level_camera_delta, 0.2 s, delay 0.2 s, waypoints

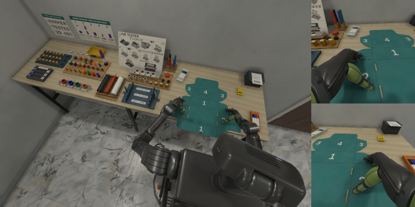R 499 958 432, -49 82 30, 51 -1 86, 96, tips 15 -12 123, 21 106 124, 4 106 125, -13 107 121, -28 104 102. L 199 958 514, 57 82 0, -1 1 -100, 96, tips 15 12 123, 21 -106 124, 4 -106 125, -13 -107 121, -28 -104 102. Base. Camera 1783, -2 87 49, 100 2 0

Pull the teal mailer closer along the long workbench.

R488500476500500500500t500500500i500500500m500500500r499498501l500500500 L489500477500501499500t500500500r499503501 B500500500
